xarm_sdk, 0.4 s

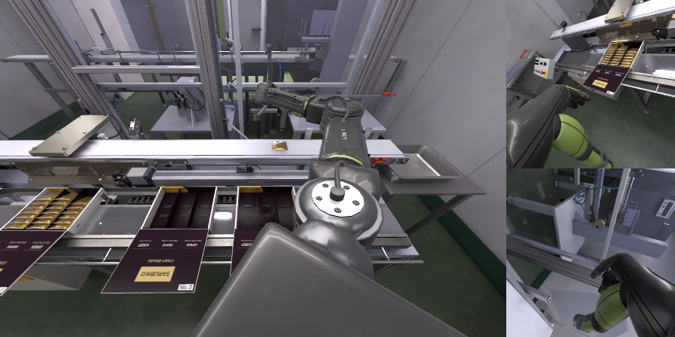R 309 -787 262, -73 -47 -50, 56 -82 -4, 45, tips 15 6 124, 15 88 126, 6 43 74, -10 40 66, -22 39 60. L 450 252 360, 0 0 -100, -100 0 0, 96, tips 15 12 123, 21 -106 124, 4 -106 125, -13 -107 122, -28 -104 102. Base. Head -56 45. Camera 68 -69 622, 39 -58 -71, -83 -56 0
right.set_servo_cartesian([309.4, -786.8, 262.3, -175.5, 59.8, 38.3])
right.set_gripper_position(398)
right.move_thumb(15.2, 5.6, 124.4)
right.move_index(14.7, 87.9, 125.6)
right.move_middle(6.5, 43.2, 74.1)
right.move_ring(-10.3, 39.8, 65.5)
right.move_little(-21.5, 38.8, 59.6)
left.set_servo_cartesian([450.2, 252.4, 359.6, 179.8, 0.0, -90.0])
left.set_gripper_position(850)
left.move_thumb(15.1, 12.0, 123.1)
left.move_index(21.1, -105.7, 124.2)
left.move_middle(4.0, -106.2, 125.3)
left.move_ring(-12.5, -106.9, 121.5)
left.move_little(-28.1, -104.4, 102.2)
base.move(0.0, 0.0, 0.0)
head.move(-55.9, 45.0)

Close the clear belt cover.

right.set_servo_cartesian([282.7, -804.4, 263.0, -175.5, 59.7, 38.2])
right.move_thumb(15.2, 5.0, 124.3)
right.move_index(14.7, 88.0, 125.6)
right.move_middle(6.4, 43.4, 73.6)
right.move_ring(-10.4, 39.8, 65.6)
right.move_little(-21.0, 38.8, 59.2)
left.set_servo_cartesian([449.5, 252.4, 360.0, 180.0, 0.0, -90.0])
base.move(0.0, 0.0, 0.1)
head.move(-55.8, 45.0)
